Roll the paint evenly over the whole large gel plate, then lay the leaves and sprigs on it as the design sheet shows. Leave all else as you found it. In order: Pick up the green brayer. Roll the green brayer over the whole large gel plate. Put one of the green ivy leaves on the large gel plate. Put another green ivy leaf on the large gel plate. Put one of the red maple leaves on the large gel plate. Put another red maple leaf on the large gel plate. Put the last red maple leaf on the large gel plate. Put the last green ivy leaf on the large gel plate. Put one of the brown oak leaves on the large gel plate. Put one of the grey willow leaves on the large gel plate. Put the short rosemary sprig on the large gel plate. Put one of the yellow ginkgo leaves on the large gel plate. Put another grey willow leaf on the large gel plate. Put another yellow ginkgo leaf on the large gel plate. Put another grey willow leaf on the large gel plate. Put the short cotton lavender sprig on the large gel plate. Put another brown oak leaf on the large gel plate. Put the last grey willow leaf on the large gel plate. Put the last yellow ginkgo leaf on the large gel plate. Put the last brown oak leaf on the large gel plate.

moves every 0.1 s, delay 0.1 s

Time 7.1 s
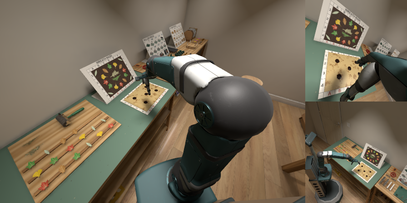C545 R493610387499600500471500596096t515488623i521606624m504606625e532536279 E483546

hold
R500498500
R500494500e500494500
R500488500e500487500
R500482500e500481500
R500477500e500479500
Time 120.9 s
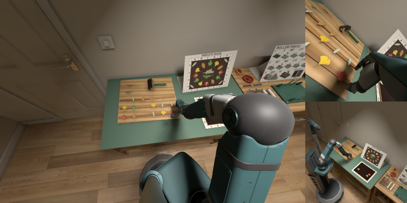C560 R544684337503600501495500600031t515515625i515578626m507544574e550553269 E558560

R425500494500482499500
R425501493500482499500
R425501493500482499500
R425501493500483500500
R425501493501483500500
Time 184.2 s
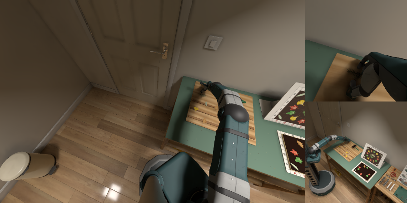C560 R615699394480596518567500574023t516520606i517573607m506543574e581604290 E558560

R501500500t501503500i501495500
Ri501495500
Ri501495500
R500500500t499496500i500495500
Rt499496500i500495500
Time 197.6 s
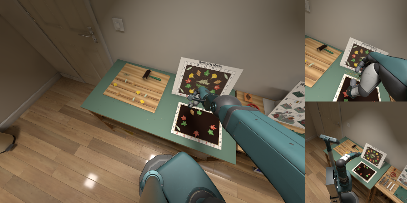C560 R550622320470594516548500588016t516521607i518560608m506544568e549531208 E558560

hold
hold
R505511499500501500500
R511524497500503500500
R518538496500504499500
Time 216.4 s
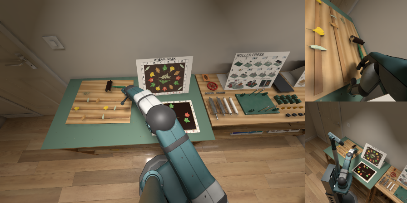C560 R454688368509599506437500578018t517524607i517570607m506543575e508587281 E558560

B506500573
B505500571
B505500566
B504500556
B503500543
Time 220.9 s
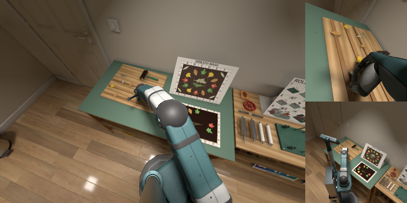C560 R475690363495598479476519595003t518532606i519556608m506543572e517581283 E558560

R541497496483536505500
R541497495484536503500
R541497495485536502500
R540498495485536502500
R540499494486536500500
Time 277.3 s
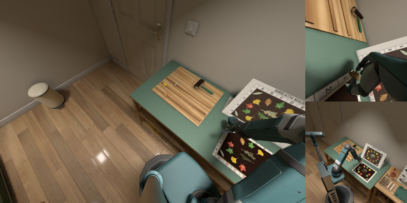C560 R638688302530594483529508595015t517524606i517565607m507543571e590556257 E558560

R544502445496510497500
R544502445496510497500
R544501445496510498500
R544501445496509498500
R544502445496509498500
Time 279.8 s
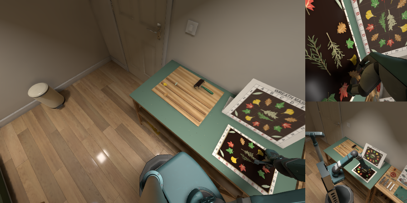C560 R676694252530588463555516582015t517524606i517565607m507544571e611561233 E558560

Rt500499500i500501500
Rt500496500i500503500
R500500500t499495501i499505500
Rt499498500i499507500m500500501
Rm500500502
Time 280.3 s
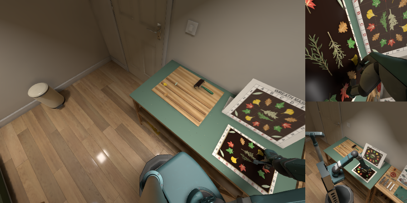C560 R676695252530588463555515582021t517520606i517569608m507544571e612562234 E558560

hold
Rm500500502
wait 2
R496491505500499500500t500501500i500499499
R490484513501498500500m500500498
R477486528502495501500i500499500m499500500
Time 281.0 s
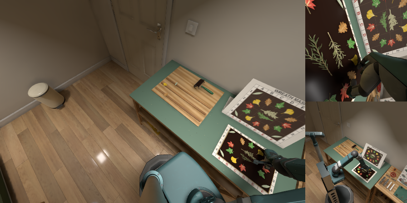C560 R675693253530588463555515582022t516521606i517573607m507543574e611561234 E558560

R466493543503493501500m500500499
R460497552503491502500m500500499
R458497554503490502500m500500501
R457497554504490502500
R456497555504490503500
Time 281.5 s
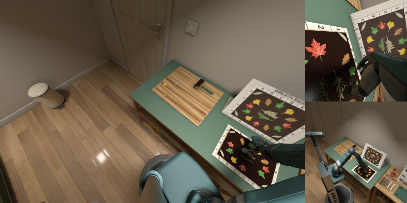C560 R659689274533590471543513589021t516522606i517572607m506543573e601556243 E558560

R456498556504490503500
R457497556503490503500
R456497556503490503500
R456497556503490503500
R455498556503491503500
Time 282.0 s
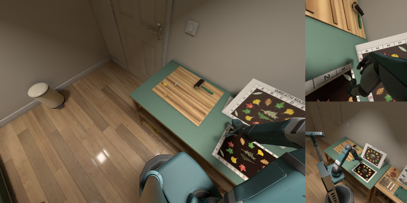C560 R638687302533593483526509596021t516522606i517572607m506543574e590555255 E558560

R456499556503491504500
R455499556503492504500
R455499556503492504500
R456499556502492504500
R456500556502493504500
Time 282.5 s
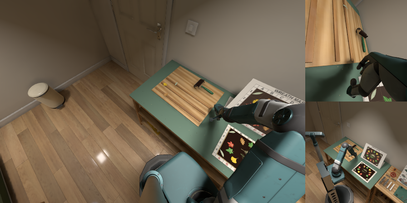C560 R616687331530595492510505599021t516522606i517572607m506543574e580558267 E558560

R456500556502494504500
R455500555502494504500
R455501554502494504500
R456501555502495504500
R457501555502496504500
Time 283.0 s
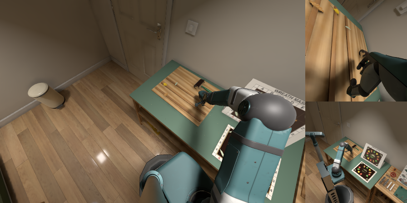C560 R595687360524597497498504600021t516522606i517572607m506543574e570566278 E558560

R456501554502496504500
R456501554502497504500
R457501554502497504500
R458501554501498504500
R459501552501498504500
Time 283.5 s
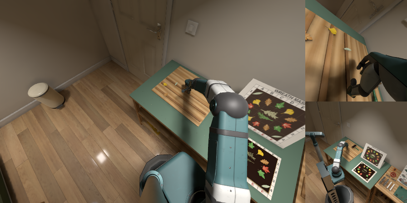C560 R573687388517599500492501600021t516522606i517572607m506543574e560582289 E558560

R466501543502499503500
R476501530502499502500
R487500516
hold
hold
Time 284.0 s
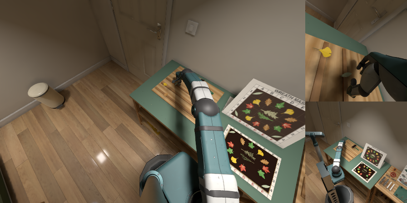C560 R558688407512599501489500599021t516522606i517572607m506543574e554603296 E558560

hold
hold
hold
R497511500
R495522500499500500500
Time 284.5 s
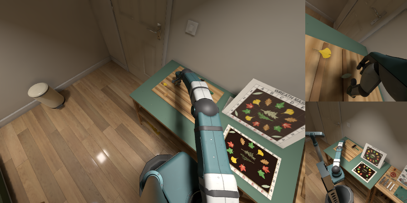C560 R558689408512599502489499599021t516522606i517572607m506543574e554604297 E558560

R496524500
R499516500500500500500t501504500i501495500
R500508499
Rt501504500i501495500
Ri500495500
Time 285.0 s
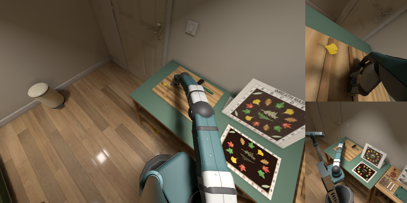C560 R557697407512599501489500599015t517525606i518567607m506543574e553610297 E558560

Rt500502500i500495500
Rt500502500i500495500
Rt500503500i500495500
Rt500503500i500495500
Rt500504500i500495500
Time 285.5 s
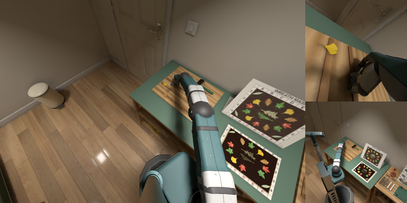C560 R557697407512599501489500599008t517529606i518561608m506543574e553610297 E558560

Rt500504500i500495500
Rt500504500i500495500
Ri501495500
Rt500500499i500499499
Ri500499498m500500499
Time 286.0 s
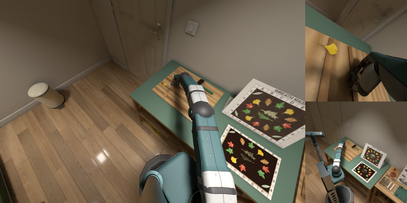C560 R557697407512599501489500599002t517532607i519556609m506543574e553610297 E558560

Rm500500498
hold
Rm500500498
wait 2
R500501500
hold
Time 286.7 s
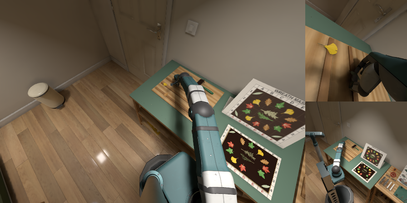C560 R557697407512599501489500599003t517532606i519556608m506543571e553610297 E558560

R500501500
hold
hold
R501491497
R502481491500501501500
R504481475501503502500
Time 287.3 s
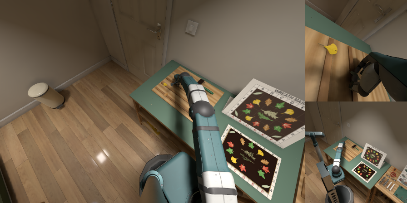C560 R557695406512599501489500599003t517532606i519556608m506543571e553608297 E558560

R507488457502505503500
R509494445502507504500
R510497440501508504500
R510500439501508504500
R510502441501508504500
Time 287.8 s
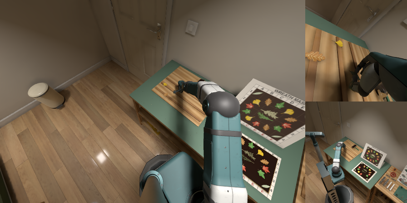C560 R560690382506600504500496600003t517532606i519556608m506543571e555580289 E558560

R509503451500507503500
R507503464500505503500
R504502480
hold
R501501499499500500500
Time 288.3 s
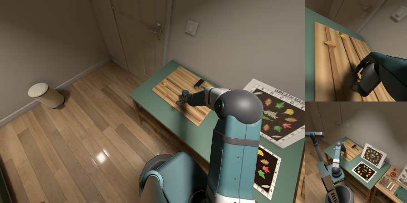C560 R563691363502600506509494599003t517532606i519556608m506543571e557567282 E558560

hold
hold
B500500497
B499500491
B499500482
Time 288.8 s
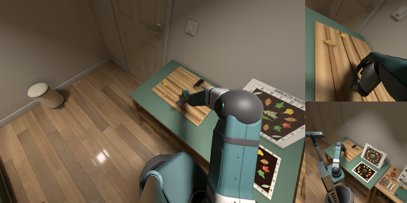C560 R563691363502600505510495599003t517532606i519556608m506543571e557567282 E558560

B498500474
R501499500 B497500466
B497500459
B496500451
R501500500 B496500445
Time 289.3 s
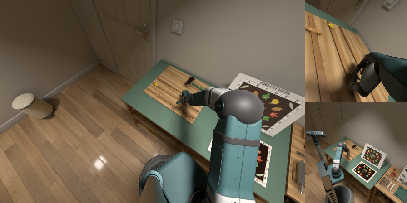C560 R563691363502600505510495599003t517532606i519556608m506543571e557567282 E558560

B495500439
B495500434
R501500499 B494500428
B494500424
R501500500 B494500420
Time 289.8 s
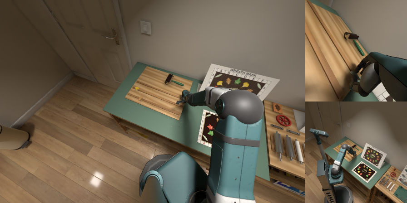C560 R564691362502600505510495599003t517532606i519556608m506543571e556567282 E558560

B494501417
B494501415
B493501414
B493501414
B493501415
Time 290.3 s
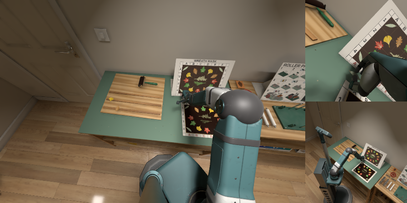C560 R563691363502600505510495599003t517532606i519556608m506543571e555567282 E558560

B494501415
B494501417
B494501420
B494501424
B494501428
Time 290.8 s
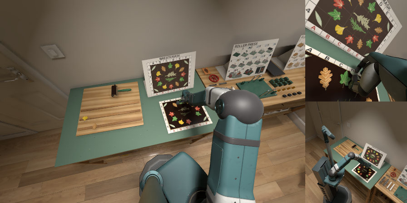C560 R563691363502600505510495599003t517532606i519556608m506543571e555567282 E558560

B495500433
B495500438
B496500444
B496500450
R499500500 B497500457
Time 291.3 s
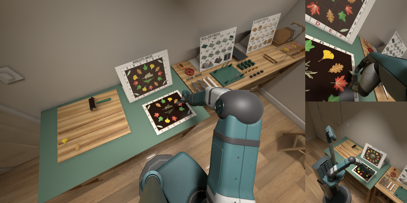C560 R564691363502600505510495599003t517532606i519556608m506543571e556567282 E558560

B497500465
B498500472
B499500481
B499500489
R499500500
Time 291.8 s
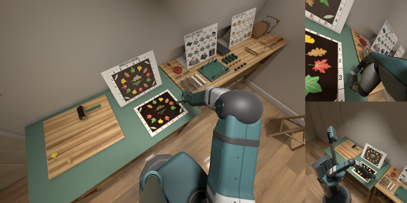C560 R563691363502600505510495599003t517532606i519556608m506543571e557568282 E558560

hold
hold
hold
B498500500
B489500500
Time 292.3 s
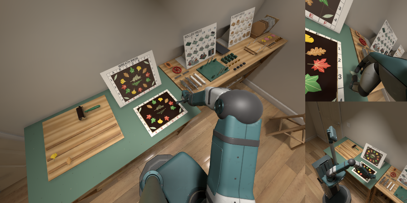C560 R563691363502600505509495599003t517532606i519556608m506543571e557568282 E558560

B476500501
B461500503
B450500504
B442500505
B438500505
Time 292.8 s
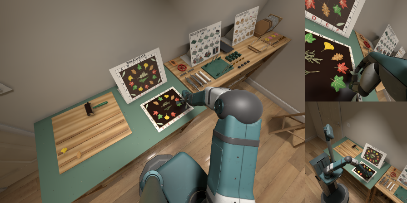C560 R563691363502600505509495599003t517532606i519556608m506543571e560568283 E558560

B438500505
B442500504
B449500504
B459500503
B473500502
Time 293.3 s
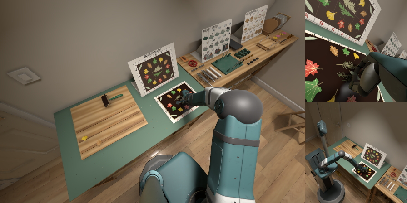C560 R563691363502600505509495599003t517532606i519556608m506543571e560568283 E558560

B488500501
hold
hold
hold
hold
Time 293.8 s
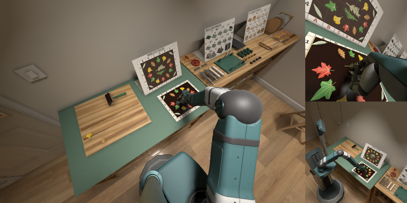C560 R563691363502600505509495599003t517532606i519556608m506543571e557568282 E558560

R504497509500501501500 B500500500
R510494521500503502500
R516493536499505503500
R520494547499507503500
R523496554499507504500
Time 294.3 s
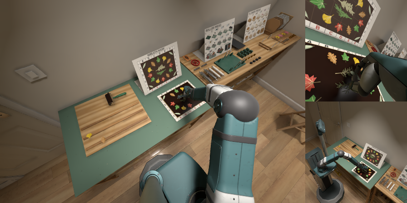C560 R569689377499600504516497599003t517532606i519556608m506543571e560574285 E558560

R524498556499507504500
R524501556500507504500
R524504553500507504500
R518510540500505503500
R512515525501503501500
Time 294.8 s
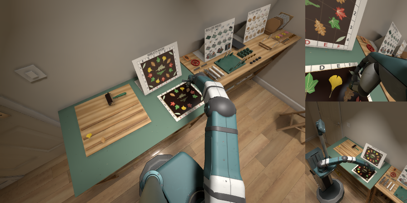C560 R579690402493600502528501596003t517532606i519556608m506543571e564595293 E558560

R506515511
R502513504501501500500
R500509501
R499507500t501500500i500499500
R499504500501500500500
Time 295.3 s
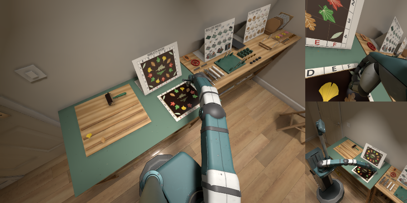C560 R581696406492600502530500596003t517532606i519556608m506543571e565611296 E558560

Rt500499500i500501500
Rt499496502i499503500
Rt499494502i499506500
Rt500498500i499508500m500500501
Rm500500502
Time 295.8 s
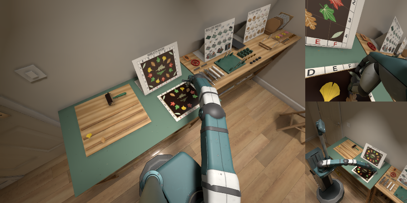C560 R581697406492600503530500596010t517527608i518560608m506543571e565611296 E558560

hold
Rm500500502
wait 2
R501489496t499490501i499511500
R504480489t498490501i498513500
R513480471499500498500
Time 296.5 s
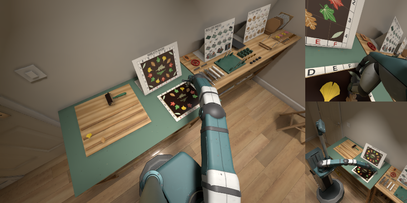C560 R581696406492600503530500596014t517527607i517567608m506543574e565609295 E558560

R521489452499500497500t499495500
R525494442499500496500
R526496440498500496500
R526498440498500496500
R527499440498501496500t500499500
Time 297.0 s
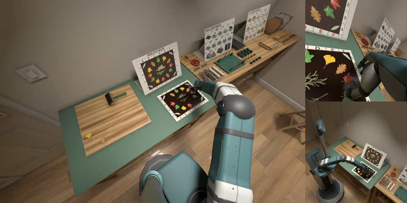C560 R592689379498600502530498595029t516517607i516578608m506543574e571577285 E558560

R526501441498502496500
R525502444497502496500
R521502455
R517502467498501498500
R510501481
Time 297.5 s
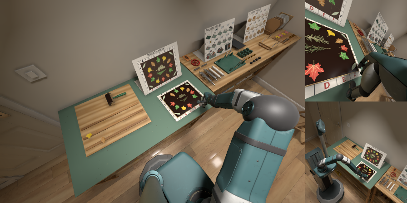C560 R603690354504600500532499595030t516516607i516578608m506543574e575567277 E558560

hold
R502500499
hold
R501500500500500500500
hold
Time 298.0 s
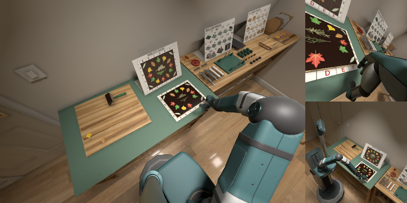C560 R605690349506600499533499594030t516516607i516578608m506543574e576565275 E558560

B496500500
B485500499
B475500499
B473500499
B483500500
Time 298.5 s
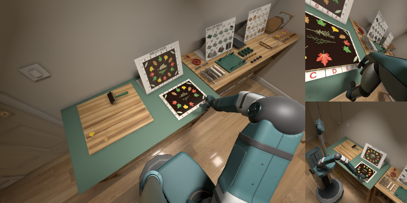C560 R605690349506600499533499594030t516516607i516578608m506543574e578565276 E558560

B495500502
B501500508
B502500515
B502500523
B502500530
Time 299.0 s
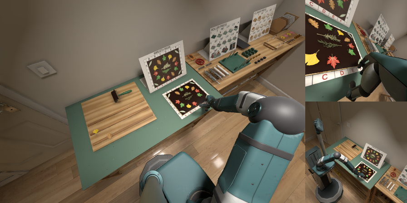C560 R605690349506600499533499594030t516516607i516578608m506543574e577565275 E558560

B503500537
R499500500 B503500543
B504500549
B504500555
R500500500 B504500561
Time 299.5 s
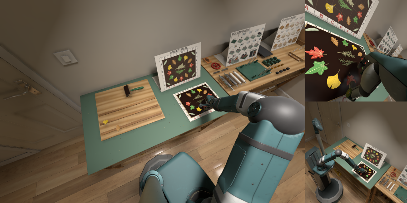C560 R605690349506600499533499594030t516516607i516578608m506543574e576565275 E558560

B504500566
R499499500 B505500570
B506500574
B506500578
R499500500 B506500581
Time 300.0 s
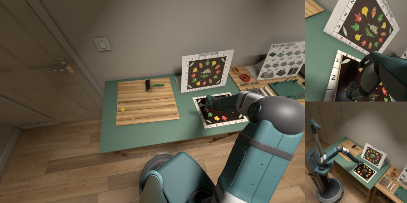C560 R605690349505600499533499594030t516516607i516578608m506543574e578565273 E558560

B506500583
B506500586
B506501587
B506501588
B506501588
